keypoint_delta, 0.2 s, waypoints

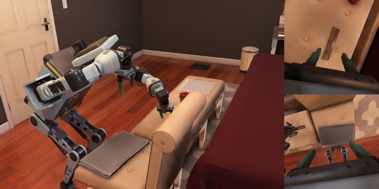R -110 615 1430, 0 100 0, -47 0 -88, 110. L 146 967 1693, 19 95 24, 93 -9 -35, 67. Camera 1546, -2 42 91, 100 4 0

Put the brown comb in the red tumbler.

R500500500 L486520461499498515505488530
